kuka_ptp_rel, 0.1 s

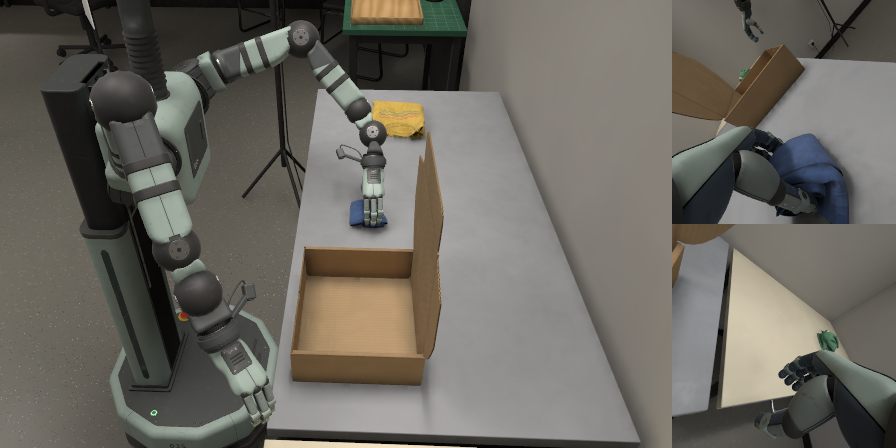R joints 166 27 -56 116 -6 2 -12, 336 -583 920, 0 1 -100, 69 -72 0, 50, tips 13 8 104, 17 70 105, 3 71 105, -11 71 102. L joints 113 16 25 85 -13 -31 -83, 524 59 804, -1 -6 -100, -7 100 -5, 63, tips 13 -2 106, 18 -75 106, 3 -80 105, -11 -77 102. Torso joints 651. Base. Camera 488 -1108 1702, -3 78 -63, 100 4 0

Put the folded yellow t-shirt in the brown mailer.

L: GRIP(63.3)
L: SET_thumb({thumb_x 0.0, thumb_y 1.7, thumb_z -0.4})
